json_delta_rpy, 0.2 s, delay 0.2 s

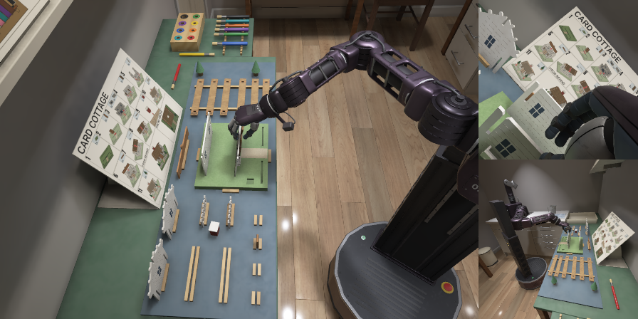R 253 -605 141, 14 -23 -96, 65 -72 26, 14, tips 13 26 104, 20 52 105, 5 53 105, -8 34 55, -18 33 50. Base. Camera 744 -189 877, -45 -40 -80, -61 79 -5

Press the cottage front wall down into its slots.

{"arm": {"position": {"x": -2.5, "y": -2.6, "z": -1.4}, "rotation": {"roll": 0.1, "pitch": -0.5, "yaw": -0.5}}}
